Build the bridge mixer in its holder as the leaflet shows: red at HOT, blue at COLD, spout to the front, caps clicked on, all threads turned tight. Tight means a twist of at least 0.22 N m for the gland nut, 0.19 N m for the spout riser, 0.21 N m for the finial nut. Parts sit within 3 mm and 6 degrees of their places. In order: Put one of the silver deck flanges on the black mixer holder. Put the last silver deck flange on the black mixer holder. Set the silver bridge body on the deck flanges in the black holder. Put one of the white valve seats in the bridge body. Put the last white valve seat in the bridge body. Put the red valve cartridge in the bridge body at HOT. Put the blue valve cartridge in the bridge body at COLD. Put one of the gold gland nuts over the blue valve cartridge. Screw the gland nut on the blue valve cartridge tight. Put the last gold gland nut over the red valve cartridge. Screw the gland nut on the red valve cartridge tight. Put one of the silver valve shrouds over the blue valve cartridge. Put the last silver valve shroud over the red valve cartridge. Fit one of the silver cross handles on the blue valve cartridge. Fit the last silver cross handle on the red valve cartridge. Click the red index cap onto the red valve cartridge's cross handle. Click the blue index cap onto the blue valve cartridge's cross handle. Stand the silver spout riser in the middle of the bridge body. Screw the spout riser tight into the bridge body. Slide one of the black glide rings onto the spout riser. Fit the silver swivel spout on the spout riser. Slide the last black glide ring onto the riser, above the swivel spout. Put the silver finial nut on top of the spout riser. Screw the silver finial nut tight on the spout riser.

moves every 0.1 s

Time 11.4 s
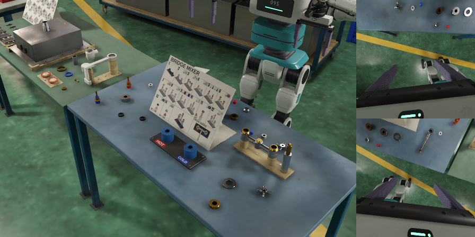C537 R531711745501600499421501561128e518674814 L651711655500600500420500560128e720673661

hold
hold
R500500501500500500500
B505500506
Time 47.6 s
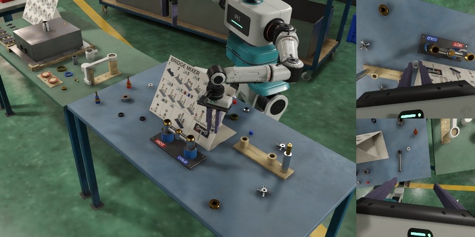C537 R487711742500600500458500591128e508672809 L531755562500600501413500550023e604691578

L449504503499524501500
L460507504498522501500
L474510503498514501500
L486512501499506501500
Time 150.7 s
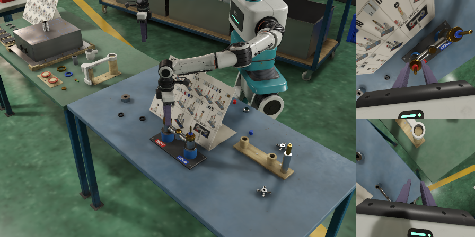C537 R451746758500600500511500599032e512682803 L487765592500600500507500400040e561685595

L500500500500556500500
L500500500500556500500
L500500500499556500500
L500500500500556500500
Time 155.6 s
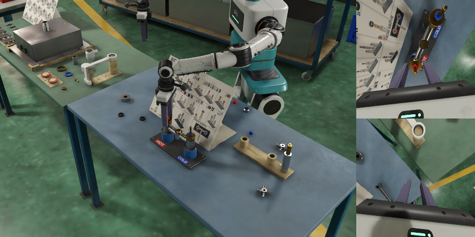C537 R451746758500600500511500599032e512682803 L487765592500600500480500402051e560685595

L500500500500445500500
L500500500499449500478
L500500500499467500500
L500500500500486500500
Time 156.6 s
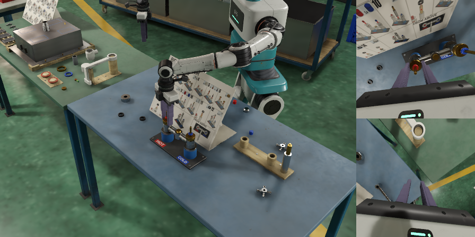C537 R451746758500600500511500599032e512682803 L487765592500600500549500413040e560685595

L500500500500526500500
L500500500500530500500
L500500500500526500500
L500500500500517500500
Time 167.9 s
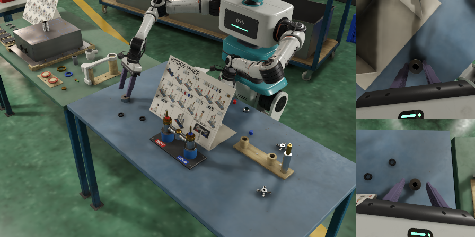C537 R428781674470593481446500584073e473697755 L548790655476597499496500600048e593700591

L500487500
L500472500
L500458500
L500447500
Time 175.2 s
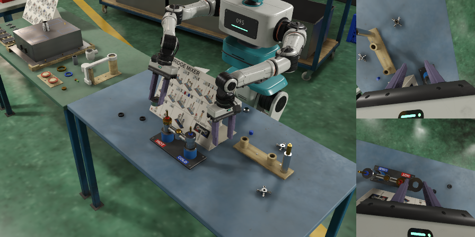C537 R476744600477594473424500565048e495684693 L545752541501600498419500442062e606685585

R529493474499495501500 L535518475504469504500
R520500483499496500500 L534519475503469504500
R512506490 L533519476503469504500
R505507496 L532519476502469505500
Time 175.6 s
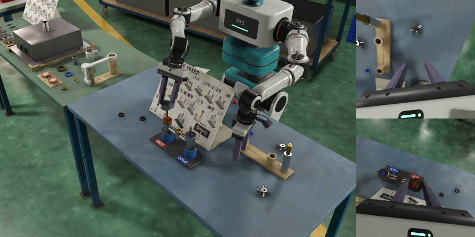C537 R485744591478593471421500561048e503684686 L560761530494600503455500411062e616690582

R501506499 L531520476501469505500
L529520477501469505500
R500502500 L526519479500469506500
L523518481499469506500
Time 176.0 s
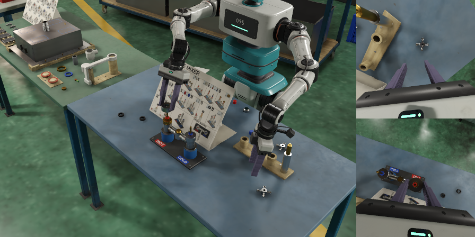C537 R486746591478593471421500561048e503685686 L573769520485599500502500400062e627695580

R500500501 L521517482499470505500
L517516484499470505500
L514515487498472505500
L511514491498482503500
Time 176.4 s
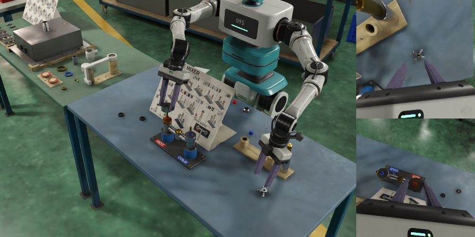C537 R486746591478593471421500561048e503685686 L581777512479597490546500411062e636698580

L509514494499492501500
L504510496
L501506499
L500503500
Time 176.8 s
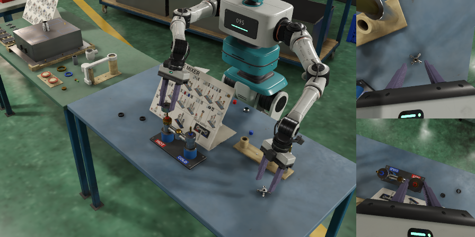C537 R486746591478593471421500561048e503685686 L583781511479597488552500415062e637700581

L500502500
hold
hold
hold
R500501499 L500504500
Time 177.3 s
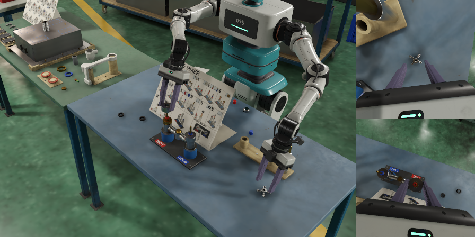C537 R486746591478593471421500561048e503685686 L583782511479597488552500415062e637700581

R500502499 L500509500500499500500
R500505499 L501515499
R500509500 L501518499
R500515500 L500516500
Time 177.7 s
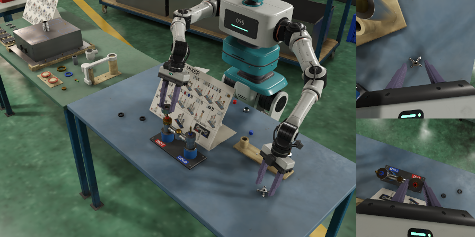C537 R486748591478593471421500561048e503686685 L583788510479597488553500415062e635703581

R500520500 L500511500500499500464
R500522500 L500506499
R500521500 L500503500
R500522500
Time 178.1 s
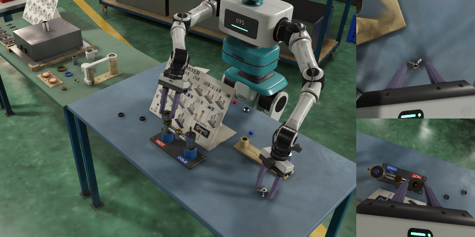C537 R486758591478593471421500561048e503691685 L583791510480597487553500415056e633705581

R500521500
R500515500
R500509500500500500500
hold
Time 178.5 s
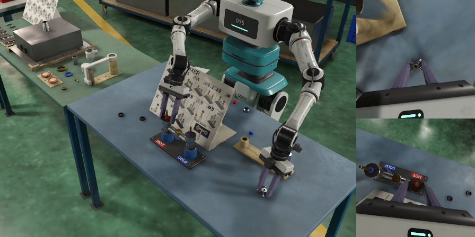C537 R486764591478593471421500561048e503694685 L583791510480597487554500416040e634705581

hold
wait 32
R500502500501500500514
R500499500 L499498501
R500488500 L495489504500502500500
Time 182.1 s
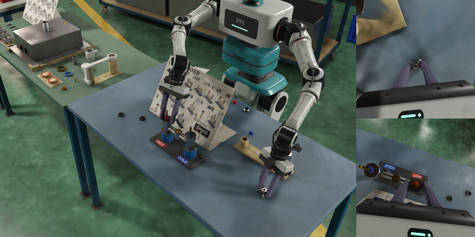C537 R486764591478593472421499561048e504694685 L583791511480597487554500416040e634705581

R500475500 L488478508500503500500
R501462501 L476469517500507500500
R501460503500500499500 L466465526500511500500e502480498
R502468507503502497500 L459465531500512500500e498480499
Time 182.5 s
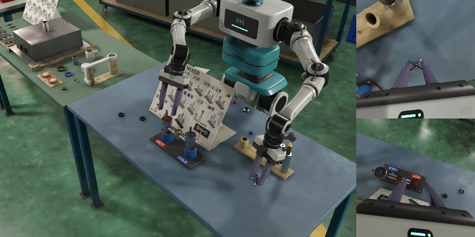C537 R486749591478593471421500561062e503686686 L573779518478597489544500410040e636698580

R504480515506504495500 L456466533500511500500
R509489527509506493500 L455467533501510500500
R512493539512507490500 L454468534501509500500
R512497543513507489500 L453469535500509500500
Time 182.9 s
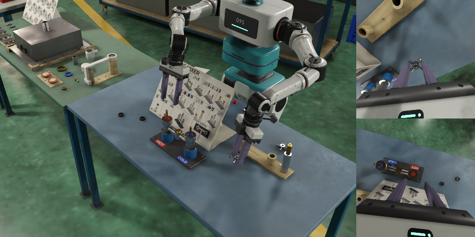C537 R490743602487598485426500567062e501682687 L554764533477597493530500405040e630691580

R512501540512507489500 L453470535500510501500
R510503529509506491500 L453472535501510501500
R507503518506504494500 L453473535501510500500
R503502508504502496500 L452474534500510500500e461486508
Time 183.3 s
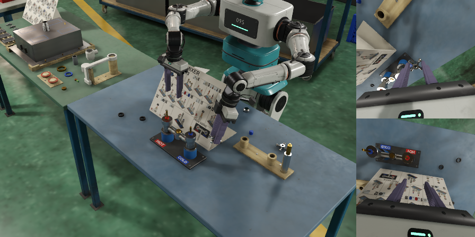C537 R494744615499600499432500573062e497682691 L533751548476597497515500401040e617687581

R501501503 L454478534500511500500e463487511
R501501500500500500500 L461484530500511500500
R500500500 L469490523500510501500
L479499516500507501500
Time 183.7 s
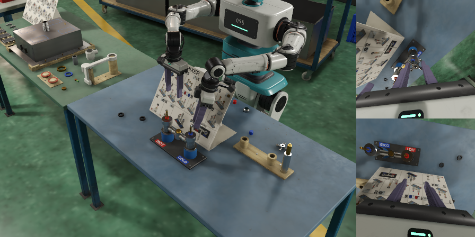C537 R494744616500600500432500574062e497683691 L515744561476597500499500400040e602683586

L487506509500504500500
L494508504
L498505501
L501502500
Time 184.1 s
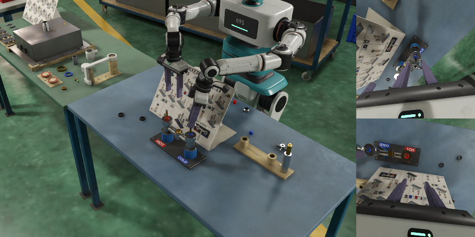C537 R494744616500600500432500574062e497683691 L512746564476597501495500400040e599684588

L501501499
L500501499
hold
hold
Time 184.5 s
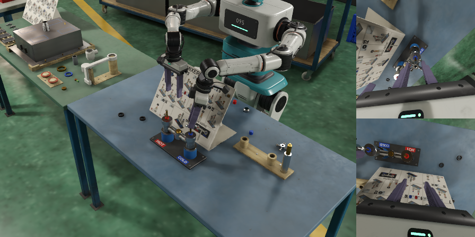C537 R494744616500600500432500574062e497683691 L512747564476597501495500400039e599684588

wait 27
L500501501
L499503501
L500506500
L500509500
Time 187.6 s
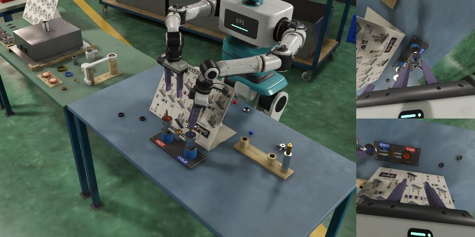C537 R494744616500600500432500574062e497683691 L512749564476597501495500400039e599685588

L500512500
L500515501
L500516501
L500515501
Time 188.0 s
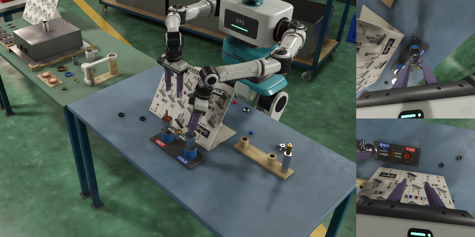C537 R494744616500600500432500574062e497683691 L512755564476597501496500400039e599688587

L500511501
L500506501
L500503501
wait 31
L501501501500500500514
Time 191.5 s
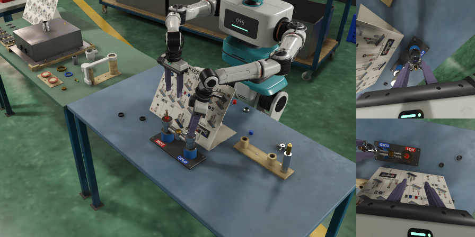C537 R494744616500600500432500574062e497683691 L512757564476597501496500400039e599689587

R500498500 L501499501
R500489504 L500491501
R500476509 L500481501
R500462514 L501473501
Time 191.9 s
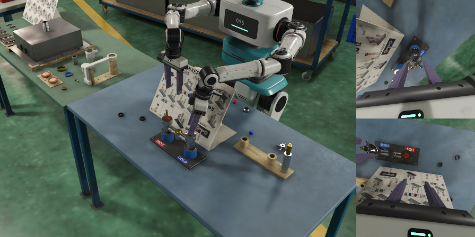C537 R494739618500600500432500574062e496680692 L512753564476597501496500400053e599687587

R500452517 L504472501500500498500
R500449518 L510475505500500493500
R500451517 L516479509500500489500
R500462513 L519486511500500488500
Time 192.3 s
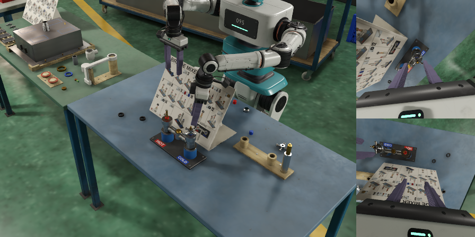C537 R494717625500600499432500574062e494669698 L516742566485599501496500400053e597681589

R500474509e503483504 L520492511499500488500
R500488504e503489502 L516497508499500490500
R500497502 L509499505500500493500
hold
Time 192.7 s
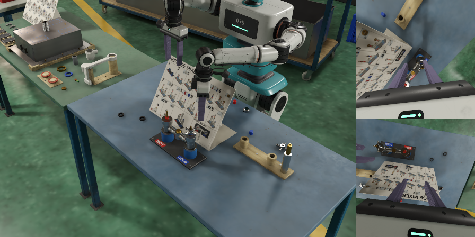C537 R494710628500600500432500574062e495665700 L522740570499600500496500400053e595678590

L501501500
hold
hold
L500500500
hold
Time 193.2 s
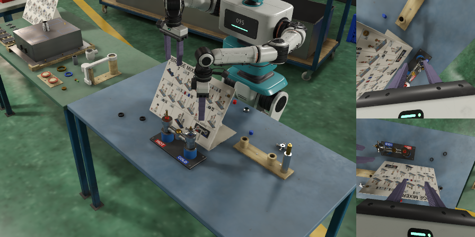C537 R494710628500600500432500574062e495665700 L523740570500600500495500400053e595678590

B499500497
B497500488
B494500474
R499499501 L499499501 B491500461
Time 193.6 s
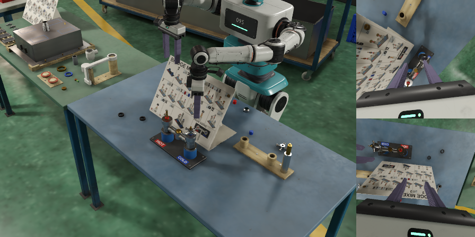C537 R491710635500600500437500577062e496665704 L517740575500600500490500400053e591678592

L498499502 B488501450
R499500501 B486501441
R500500501 B485501433
B484501429
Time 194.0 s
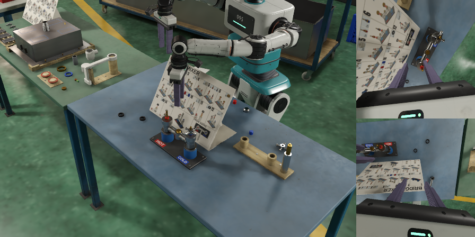C537 R483710661500600500452500588062e501665727 L497740598500600500471500404053e575678599

L499500501 B483501427
B483501428
B484501431
R500500500 B486501437
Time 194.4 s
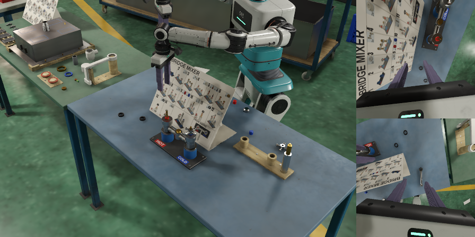C537 R481710692500600500472500596062e513665753 L481740627500600500451500413053e557678612

L500501499 B488501445
B490501455
R500500499 B492500466
L501500498 B495500479
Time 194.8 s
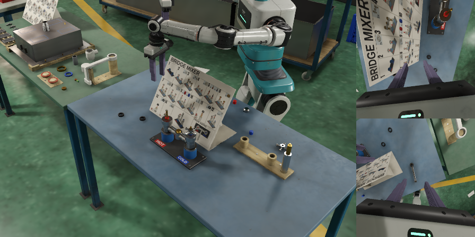C537 R483710710500600500485500599062e523665768 L475740646500600500441500420053e546678622

R500500499
R500500498 L500500498
hold
hold
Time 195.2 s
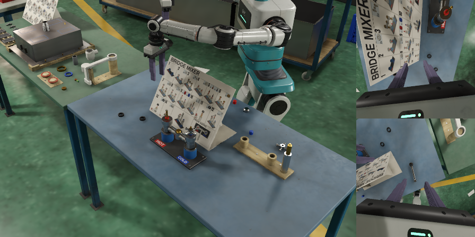C537 R483710710500600500485500599062e524665769 L475740646500600500440500420053e546678622

hold
hold
hold
L504497489500501500500
L510494476500502500500
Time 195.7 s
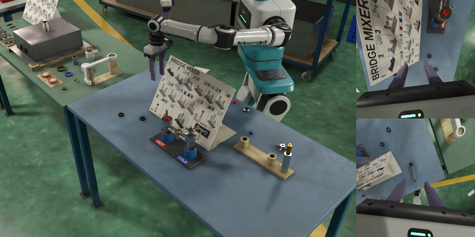C537 R483710710500600500485500599062e524665769 L475739644500600500440500420053e547678621

L516495462500505500500
L522499452500508500500
L527502447500509500500
L530505446500508500503
